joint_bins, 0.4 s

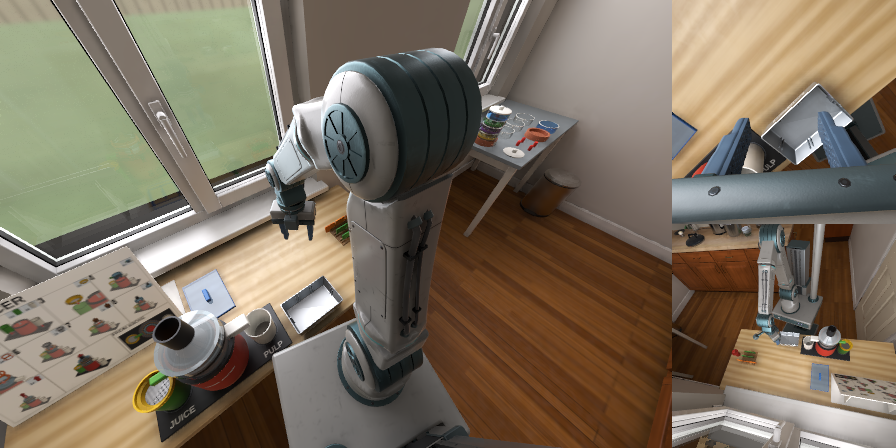R joints -3 7 7 126 -1 47 37, 419 63 255, 1 0 -100, -43 -90 0, 61. Torso joints 485. Base. Camera -5 120 774, 61 -26 -75, -39 -92 0

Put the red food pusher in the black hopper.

168 156 123 112 126 116 84 137 129 128 128 128
